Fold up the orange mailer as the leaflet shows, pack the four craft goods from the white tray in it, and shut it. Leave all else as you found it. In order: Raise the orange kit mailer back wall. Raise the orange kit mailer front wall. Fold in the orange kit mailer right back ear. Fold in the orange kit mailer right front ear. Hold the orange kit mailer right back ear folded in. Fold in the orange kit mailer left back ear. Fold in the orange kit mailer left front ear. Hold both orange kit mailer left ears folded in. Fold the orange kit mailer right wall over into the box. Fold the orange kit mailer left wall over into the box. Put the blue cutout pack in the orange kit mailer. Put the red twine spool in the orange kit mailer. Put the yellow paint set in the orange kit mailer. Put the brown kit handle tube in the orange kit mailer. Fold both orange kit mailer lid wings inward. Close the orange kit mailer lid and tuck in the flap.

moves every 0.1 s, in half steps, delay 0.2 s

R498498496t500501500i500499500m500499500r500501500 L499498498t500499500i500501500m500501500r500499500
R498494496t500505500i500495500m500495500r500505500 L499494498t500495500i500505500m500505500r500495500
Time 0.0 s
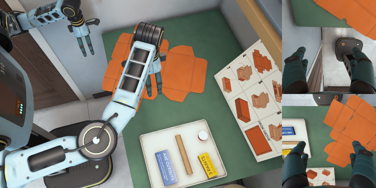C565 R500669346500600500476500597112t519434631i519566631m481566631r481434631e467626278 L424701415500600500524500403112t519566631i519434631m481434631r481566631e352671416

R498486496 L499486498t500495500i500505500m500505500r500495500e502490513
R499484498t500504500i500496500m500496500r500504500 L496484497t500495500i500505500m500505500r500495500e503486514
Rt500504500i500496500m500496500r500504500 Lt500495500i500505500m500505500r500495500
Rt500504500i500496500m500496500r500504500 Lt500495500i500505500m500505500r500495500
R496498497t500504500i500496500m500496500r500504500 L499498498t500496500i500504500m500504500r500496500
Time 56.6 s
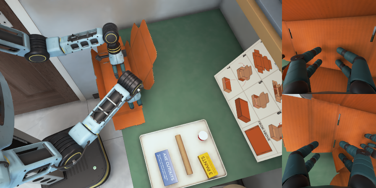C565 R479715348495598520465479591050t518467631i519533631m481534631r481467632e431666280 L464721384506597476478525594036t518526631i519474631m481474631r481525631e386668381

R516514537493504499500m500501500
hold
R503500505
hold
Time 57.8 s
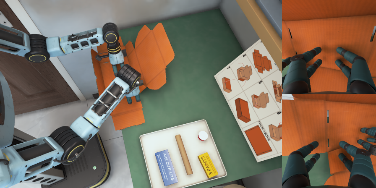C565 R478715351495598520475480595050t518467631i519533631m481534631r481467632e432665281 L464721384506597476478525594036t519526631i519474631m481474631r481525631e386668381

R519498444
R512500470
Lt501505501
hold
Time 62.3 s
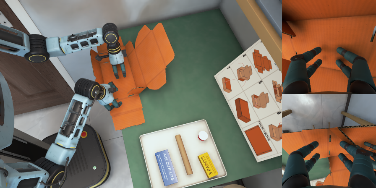C565 R459714347527593526471483594051t518467631i519534632m481533631r481467632e417675263 L464721384506597476478525594036t519526631i519474631m481474631r481526631e386668381

Ri500501500 Lr500501501
Ri500500499
Lt500505502
R503498496
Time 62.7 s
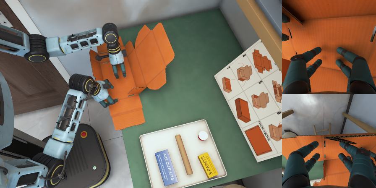C565 R454715350528593523470486594051t518467631i519534631m481533631r481467632e415675266 L464721384506597476478525594036t519526631i519474631m481474631r481526631e386668381

R524492486504498500500
R546486470508496503500i500500501
R554484452510496502500
R551486436508498503500
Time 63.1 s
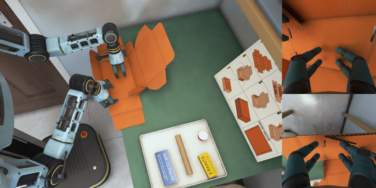C565 R456715349528593524470485594051t518467631i519534631m481533631r481467632e416675264 L464721384506597476478525594036t519526631i519474631m481474631r481526631e386668381

R536492426
R525494425500500500500
R512498445
hold
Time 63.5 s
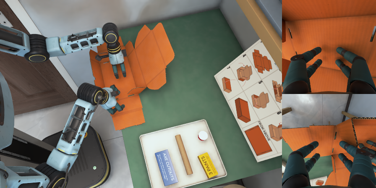C565 R464712339526592528468480593051t518467631i519534632m481533631r481467632e418676253 L464721384506597476478525594036t519526631i519474631m481474631r481526631e386668381

R502500490
Lt501505501
hold
hold
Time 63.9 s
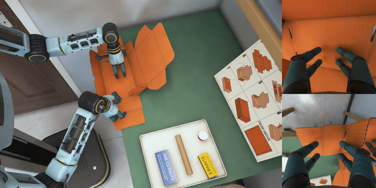C565 R465712333527592528468481593051t518467631i519534632m481533631r481467632e418676250 L464721384506597476478525594036t518526631i519474631m481474631r481526631e386668381

R500466496t500505500i500495500m500495500r500505500e499502507
R504432496498500501500
R517412507495502503500t500505500i500495500m500495500r500506500 Lr500502500
R531412527488502508500t500505500i500494500m500495500r500505500 Lt500505500
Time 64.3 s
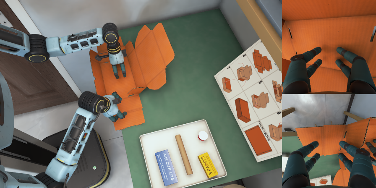C565 R465710333527592528469481593046t518469631i519532632m481531631r481469632e418676251 L464721384506597476478525594036t519526631i519474631m481474631r481526631e386668381

R551430557482504513500t500503499i500495499m500496499r500505499
R565452579476504519500t500507498i500489497m500490498r500510497
R573466596472504521500t500501500i500499500m500498500r500501500
R570472595473504522500
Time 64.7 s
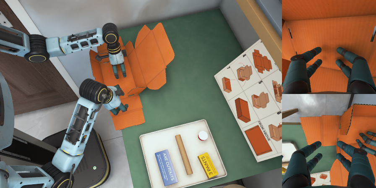C565 R470698336523595523470485594036t518474631i519526631m481527631r481474631e425674261 L464721384506597476478525594037t519527631i519474631m481474631r481526631e386668381

R548478568481504516500r500496501
R522486536 Lt500505502
R506494513 Lr500502501
hold
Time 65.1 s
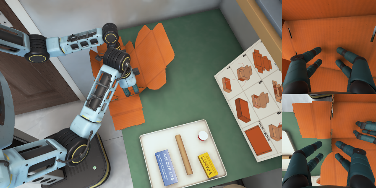C565 R482693351510599506474496597033t518475631i519525631m481524631r481476631e439659285 L464721384506597476478525594036t519526630i519474631m481474631r481526630e386668381

Lr500502501
hold
hold
R500526500t500505500i500494500m500495500r500505500 Lr500502501
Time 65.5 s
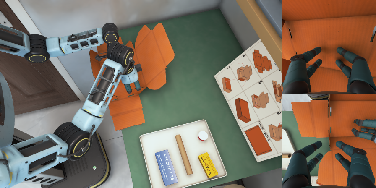C565 R482692352510599506475497597033t518475631i519525631m481524631r481475631e439658285 L464721384506597476478525594036t518526631i519474631m481474631r481526631e386668381

R499554503
R499574503t500505500r500505500
R497580504t500504499i500494498m500495499r500506499
R497582504t500501500i500499500m500500501r500501500 Lt501505502
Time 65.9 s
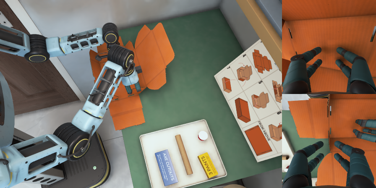C565 R482698352510599506475497597024t518480631i519520631m481521631r481479631e439659285 L464721384506597476478525594036t518526631i519474631m481474631r481526631e386668381

R497578504m500500501
R499554503m500501500r500499500
Ri500501500
hold
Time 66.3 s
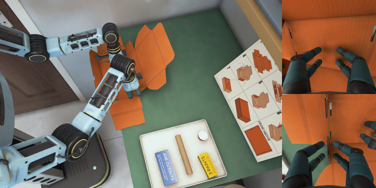C565 R482712353510599506475497597021t518481631i519519631m481519631r481481631e437660285 L464721384506597476478525594036t519526631i519474631m481474631r481526631e386668381

hold
hold
Rt500505500i500495500m500496500r500504500 Lt500506501
hold
Rt500505500i500495500m500496500r500504500
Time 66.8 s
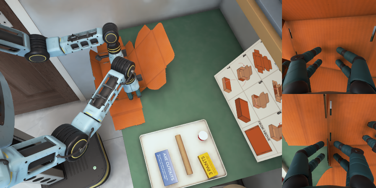C565 R482713353511599506475496597020t518482631i519518631m481519631r481482631e436661285 L464721384506597476478525594036t519526631i519474631m481474631r481526631e386668381

Rt500505500i500495500m500496500r500504500
Rt500505500i500495500m500496500r500504500
Rt500505500i500495500m500496500r500504500
Rt500505500i500495500m500496500r500504500
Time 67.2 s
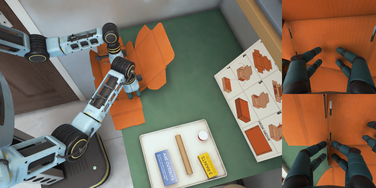C565 R482713353511599506475496597006t518489631i519512631m481514631r481487631e436661285 L464721384506597476478525594036t519526631i519474631m481474631r481526631e386668381

Rt500505500i500495500m500496500r500504500
Rt500501500i500499500m500496500r500504500 Lt501506501
Rm500501500r500504500
Ri500500499r500504500
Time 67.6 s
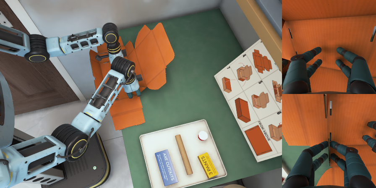C565 R482713353511599506474496597000t518492632i519509632m481510631r481491631e436661285 L464721384506597476478525594036t519526631i519474631m481474631r481526631e386668381

Rt500506498i500492497m500493498r500505498
Rt500514493i500480490m500480491r500516491
Rt500520488i500470482m500471483r500525483 Lr500502500
Rt500521487i500470480m500470481r500526482
R494506501t500520488i500470480 Lt500506501
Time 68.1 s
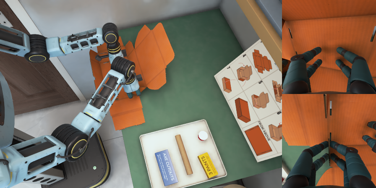C565 R482713353510599506474496597000t518494631i519507631m481509631r481495630e436661285 L464721384506597476478525594036t519526631i519474631m481474631r481526631e386668381

R487518500r500525483 Lr500503500
R479530499 Lt500506501
R476538496m500472482
R478546496
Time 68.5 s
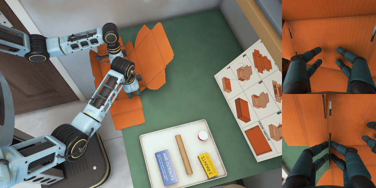C565 R481714354511599507475496597000t518494630i519507631m481508630r481495629e435661284 L464721384506597476478525594037t518526631i519474631m481474631r481527631e386668381

R479556493 Lr500501501
R486554494 Lt500499500i500505499m500505499r500496500
R494546496 Lt500494499i500511498m500512497r500490498
R497532499 Lt500490498i500516496m500516495r500485496
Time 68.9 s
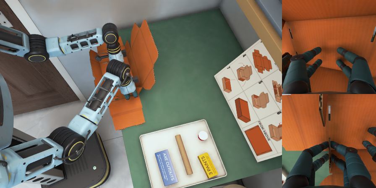C565 R478719353512599507475496597000t518495630i519507631m481507629r481495629e433663283 L464721384506597476478525594037t518527631i519474631m481474631r481527631e386668381

Lt500495499i500508498m500508498r500491498
Lt500501501i500500499m500499500r500499500
R497516495 Lt500511503i500488503m500487503r500512503
Lt500513503i500488503m500488503
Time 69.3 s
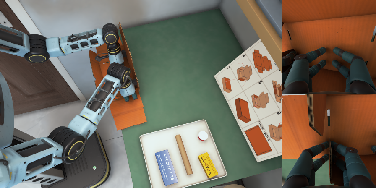C565 R477722354512599507474496597000t518496629i519506630m481507629r481495628e433663284 L463722384506597475478526594014t518517628i519486628m481487628r481514628e386668381

Lt500513503
Lt500512503r500507502
Lr500506501
R500514496498500501500 Lt500510502r500506501
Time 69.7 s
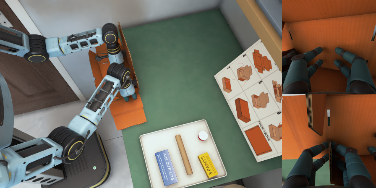C565 R477722353511599507474496597000t518497629i519506630m481506629r481496628e433663284 L463721384506597475478526594032t518524630i519475631m481475631r481523630e386668381

hold
R501514497
hold
L500510500r500503501
L497482504
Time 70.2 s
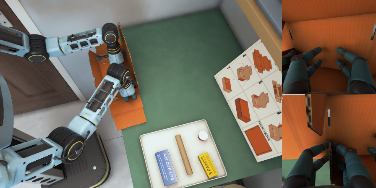C565 R477722353512599507474496597000t518497629i519505629m481505629r481497628e433663284 L463721384506597475478525594036t519527631i519474631m481474631r481527631e386668381

L494444510
Rt501516491i500474483m500476485 L488412521501504497500t500503501r500499500
L481398534504510496500t500495499r500498500
L476418550509522491500t500493499r500497500
L472450570513532487500
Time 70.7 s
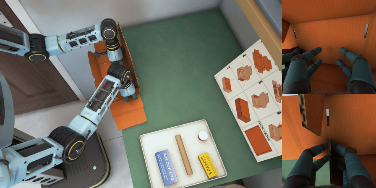C565 R478722354511599507474496597000t518498629i519504629m481504628r481498628e433663284 L462711386506597476479525594043t518533633i519474631m481474631r481529632e385668384

L471476580517538485500
L469492585519542484500
L469498585519542484500e456492542
L469500585519542484500
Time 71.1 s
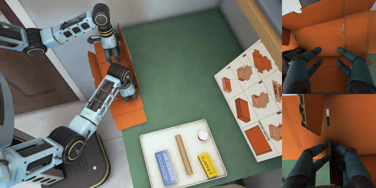C565 R477722353511599507474496597000t519498629i519504629m481504628r481498628e433663284 L458703398510598482498519598036t518527632i519474631m481474631r481526632e379667392

L470500587521542483500
L472502586521542483500
L484502584521542483500
L503504581519542484500
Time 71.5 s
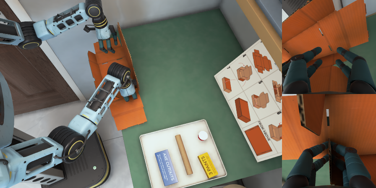C565 R477722353511599507474496597000t519498629i519504629m481504628r481498628e433663284 L453703413516598489523507597036t518527632i519474631m481474631r481526632e371665399

L542506575515542486500
L582510569512542489500
L607514561510540493500
L613522551510536493500
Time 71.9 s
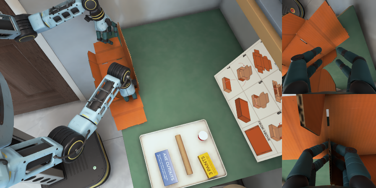C565 R477722353511599507474496597000t519498629i519504629m481504628r481498628e433663284 L454704425523597493544496590036t518527631i519474631m481474631r481526632e370662404

Rt499516491r500522486 L587538530508526494500
L551556508
L500554491502494499500
L457536481496476502500
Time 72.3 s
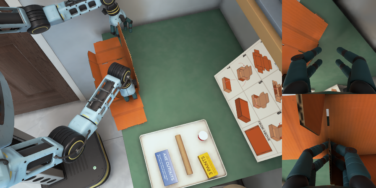C565 R478722353511599507474496597000t518498629i519504629m481504628r481498628e433663284 L472709434525597492563490577036t518527631i519474631m481474631r481526632e391651404

L434518475492464502500e422558492
L430510468487458502500
L437510460484454504500
Rt500518490i500473482m500475484r500524484 L450510454481454503500
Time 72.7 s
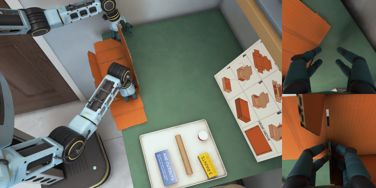C565 R477722353511599507474496597000t518497629i519504629m481505629r481497628e433663284 L468715432525596493555491583036t518527631i519474631m481474631r481526632e385656403

L461510450479456504500
L469510446479456504500m500498500
L477508445478456505500
L483506444479456504500
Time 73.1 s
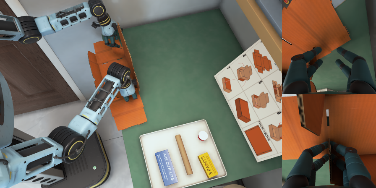C565 R477722353511599507474496597000t518496630i519505630m481506629r481496629e433663284 L458716426526596491532500595036t518527631i519474631m481475631r481526632e374663401

L490504445480454505500
L498504443483454506500
L504502442486454507500m500497501
L511502443488456508500m500496501
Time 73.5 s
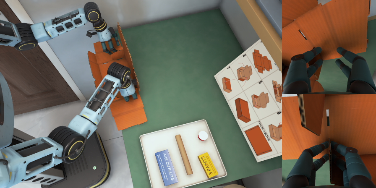C565 R477722353511599507474496597000t518495630i519507630m481507630r481495629e433663284 L455717416527595486503514599036t518527631i519474631m481476631r481526632e369669394

L524500445496464506500
L541500452505476506500e537506466
L538498465
L525498478506496504500m500498500
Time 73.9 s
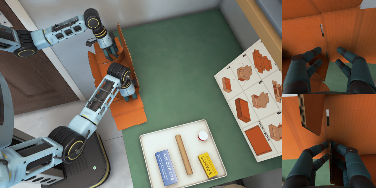C565 R477722353511599507474496597000t518495630i519507631m481508630r481495629e433663284 L456718408527595487480519596036t518527631i519474631m481474631r481526632e370671389

hold
L504500498
Lm500499500
hold
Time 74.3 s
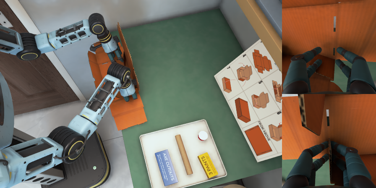C565 R477722353511599507474496597000t518495630i519507631m481508630r481495629e433663284 L461717403526596492475515596036t518527631i519474631m481473631r481526632e374671386

L483500511495502498500
L464502527489502496500m500500499
L451502545489502496500m500501500
L453502557492502497500m500501500
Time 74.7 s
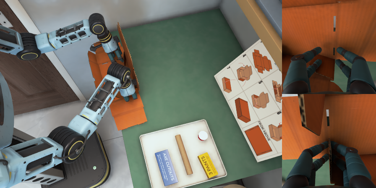C565 R477722353511599507474496597000t518495630i519507631m481508630r481495629e433663284 L460718404526596491475515596036t518527631i519474631m481472631r481526632e374671387

L464500567m500501500
L478500572500500500500
L489498555
L494498532
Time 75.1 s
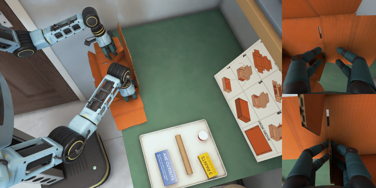C565 R477722353511599507474496597000t518495630i519507631m481508630r481495629e433663284 L453718412527595486477521595036t518527631i519474631m481473631r481526632e368670391

L499498512
hold
hold
hold
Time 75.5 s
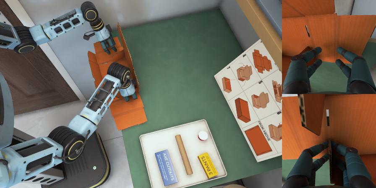C565 R477722353511599507474496597000t518495630i519507631m481508630r481495629e433663284 L451718420527595486477521595036t518527631i519474631m481473631r481526632e368669394

hold
hold
L503502496
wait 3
L488486499501486502500
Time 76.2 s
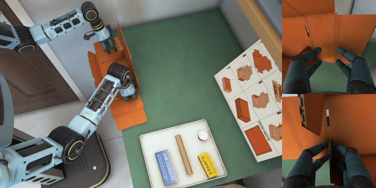C565 R477722353511599507474496597000t518495630i519507631m481508630r481495629e433663284 L452718420527595486477520595036t518527631i519474631m481473631r481526632e368669394

L478472500500470504500
L467464501500460504500e475514481
L464462500500456504500
L464462500500456504500
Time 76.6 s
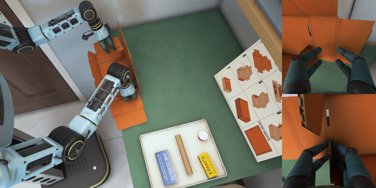C565 R477722353511599507474496597000t518495630i519507631m481508630r481495629e433663284 L449714420528596490464520591036t518527631i519474631m481473631r481526632e365670392

L466462499498456505500
L462464499498456505500
L458468497499454503500
L449478492497456499500
